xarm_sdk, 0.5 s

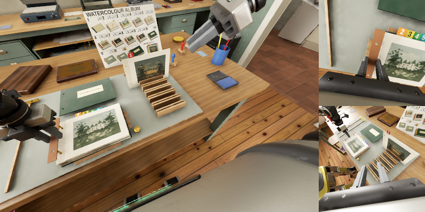R 394 -229 289, 27 65 -71, 92 -39 0, 30. L 373 253 75, -1 0 -100, 10 -100 0, 23. Base. Head -20 52. Camera 111 -26 434, 58 -21 -79, -34 -94 0
right.set_servo_cartesian([394.2, -228.5, 289.4, -179.9, -45.1, 67.0])
right.set_gripper_position(234)
left.set_servo_cartesian([372.9, 252.9, 75.3, -179.9, 0.3, 5.6])
left.set_gripper_position(175)
base.move(0.0, 0.0, 0.0)
head.move(-20.0, 51.9)

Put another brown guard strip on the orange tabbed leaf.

right.set_servo_cartesian([394.3, -228.5, 289.3, -179.9, -45.1, 67.0])
left.set_servo_cartesian([374.2, 247.1, 67.4, -179.9, 0.3, 5.6])
left.set_gripper_position(0)
